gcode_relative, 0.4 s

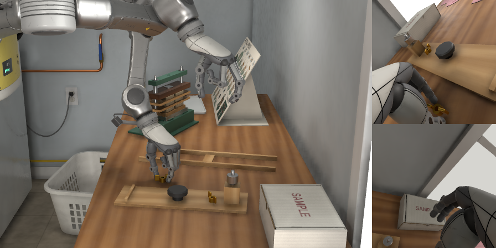R 703 -298 301, 0 0 -100, 86 -51 0, 66, tips 12 10 134, 26 92 136, 7 92 135, -11 44 71. L 563 -121 16, 0 0 -100, -80 60 0, 14, tips 15 -29 134, 17 -72 135, 7 -47 81, -11 -44 72. Base. Camera 605 -1577 639, 2 95 -31, 100 -2 0

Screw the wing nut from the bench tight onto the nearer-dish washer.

T2 G91 G1 X-0.7 Y0.2 Z-0.2 A0.0 B0.0 C0.0 S7.5
T2 M100 (thumb) 1.6 -4.6 0.4
T2 M100 (index) 0.2 4.3 0.0
